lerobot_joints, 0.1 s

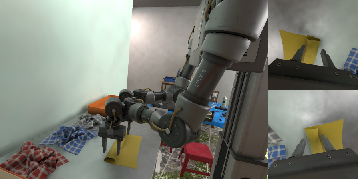R joints 11 -7 -32 80 13 -93 -75, 439 -49 36, 0 0 -100, -100 -7 0, 54. L joints 11 -1 -36 84 60 -97 -110, 425 136 37, 0 0 -100, 100 7 0, 55. Torso joints 916. Base. Camera 201 670 452, 25 -94 -21, -96 -27 8
{"right_j1.pos": 11.3, "right_j2.pos": -6.5, "right_j3.pos": -31.8, "right_j4.pos": 80.0, "right_j5.pos": 12.8, "right_j6.pos": -93.0, "right_j7.pos": -74.5, "right_grip.pos": 49, "left_j1.pos": 10.5, "left_j2.pos": -0.6, "left_j3.pos": -35.6, "left_j4.pos": 84.3, "left_j5.pos": 60.1, "left_j6.pos": -96.7, "left_j7.pos": -110.4, "left_grip.pos": 50, "t1.pos": 915.9, "forward.pos": 0.0, "left.pos": 0.0, "turn_left.pos": 0.0}

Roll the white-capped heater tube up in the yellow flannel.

{"right_j1.pos": 11.2, "right_j2.pos": -6.7, "right_j3.pos": -31.6, "right_j4.pos": 78.9, "right_j5.pos": 12.7, "right_j6.pos": -91.9, "right_j7.pos": -74.6, "right_grip.pos": 49, "left_j1.pos": 10.0, "left_j2.pos": -1.7, "left_j3.pos": -33.9, "left_j4.pos": 83.3, "left_j5.pos": 59.4, "left_j6.pos": -95.0, "left_j7.pos": -111.2, "left_grip.pos": 50, "t1.pos": 915.9, "forward.pos": 0.0, "left.pos": 0.0, "turn_left.pos": 0.0}
